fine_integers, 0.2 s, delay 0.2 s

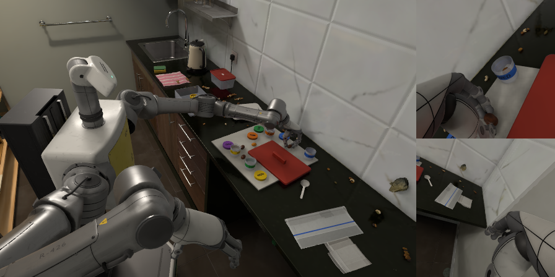R 402 -380 316, 0 0 -100, 100 0 0, 104, tips 9 -10 133, 25 112 135, 6 113 135, -11 113 131. L 842 359 24, 0 -1 -100, -100 -9 0, 18, tips 16 -33 134, 26 -67 135, 7 -68 135, -11 -44 65. Base. Camera 389 -676 855, 3 79 -61, 100 0 4
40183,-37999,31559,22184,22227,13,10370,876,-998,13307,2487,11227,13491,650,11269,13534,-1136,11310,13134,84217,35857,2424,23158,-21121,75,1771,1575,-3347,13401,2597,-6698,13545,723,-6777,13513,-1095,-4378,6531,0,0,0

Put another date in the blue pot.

40193,-37961,31568,22200,22221,-9,10370,876,-993,13308,2491,11221,13493,655,11266,13535,-1140,11305,13136,84798,35258,6345,23739,-20439,36,271,1649,-3927,13275,2527,-6536,13498,717,-6517,13416,-1096,-4481,6392,-1,-2,1
